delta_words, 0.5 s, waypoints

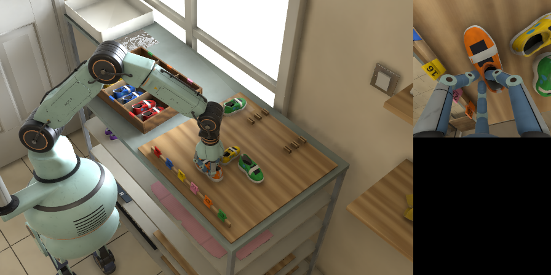R 22 1272 1094, 0 100 0, 97 0 -26, 13, tips 0 -14 146, 12 7 146, -13 7 146. Base. Camera 2144, 1 71 70, 100 -1 0

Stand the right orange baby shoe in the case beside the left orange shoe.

R right 0 close 13t500508500i500499501m507496500 B500500500
